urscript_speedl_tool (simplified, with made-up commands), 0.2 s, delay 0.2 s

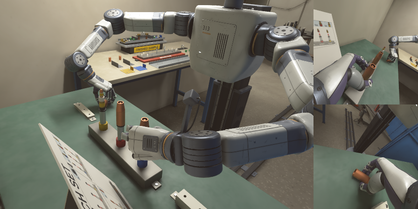R -212 482 881, 0 100 0, 99 -1 14, 29, tips 15 24 124, 24 68 126, 6 69 125, -10 40 66, -22 39 60. L -8 343 466, -2 53 85, 100 1 2, 38, tips 15 -20 124, 24 -73 125, 6 -73 125, -10 -41 66, -21 -39 60. Base. Camera 502, 3 48 88, 100 -7 0

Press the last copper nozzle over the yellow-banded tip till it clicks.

right: speedl(in_tool([0.000, 0.000, 0.000, 0.00, 0.00, 0.00]), a=5)
right: rq_move(230)
right: set_thumb([0.000, -0.020, 0.001])
right: set_index([-0.004, 0.010, 0.001])
right: set_middle([0.000, 0.000, 0.000])
right: set_ring([0.000, 0.000, 0.000])
right: set_little([0.000, 0.000, 0.000])
left: speedl(in_tool([0.000, 0.000, 0.000, 0.00, 0.00, 0.00]), a=5)
left: rq_move(154)
left: set_thumb([0.000, 0.000, 0.000])
left: set_index([0.000, 0.000, 0.000])
left: set_middle([0.000, 0.000, 0.000])
left: set_ring([0.000, 0.000, 0.000])
left: set_little([0.000, 0.000, 0.000])
set_base([0.000, 0.000, 0.00])
